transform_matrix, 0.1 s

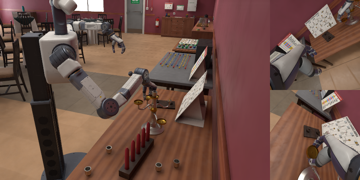R 574 -57 162, 0 0 -100, 77 64 0, 49, tips 15 12 124, 24 77 125, 7 75 126, -11 43 56, -22 42 51. L 429 400 373, 0 0 -100, -91 42 0, 55, tips 15 -12 125, 24 -82 125, 6 -82 126, -10 -40 66, -21 -39 59. Base. Camera 223 -1291 769, 19 90 -40, 98 -20 2
right matrix: -0.641 0.768 0.001 0.574 0.768 0.641 -0.002 -0.057 -0.002 0.000 -1.000 0.162; gripper: 0.049; thumb: 0.015 0.012 0.124; index: 0.024 0.077 0.125; middle: 0.007 0.075 0.126; ring: -0.011 0.043 0.056; little: -0.022 0.042 0.051
left matrix: -0.424 -0.905 0.000 0.429 -0.905 0.424 0.001 0.400 -0.001 0.000 -1.000 0.373; gripper: 0.055; thumb: 0.015 -0.012 0.125; index: 0.024 -0.082 0.125; middle: 0.006 -0.082 0.126; ring: -0.010 -0.040 0.066; little: -0.021 -0.039 0.059
base: 0.000 0.000 0.000

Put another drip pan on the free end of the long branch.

right matrix: -0.641 0.768 0.001 0.573 0.768 0.641 -0.002 -0.057 -0.002 -0.001 -1.000 0.157; gripper: 0.034; thumb: 0.016 0.028 0.122; index: 0.023 0.069 0.124; middle: 0.007 0.067 0.123; ring: -0.011 0.044 0.055
left little: -0.022 -0.039 0.059
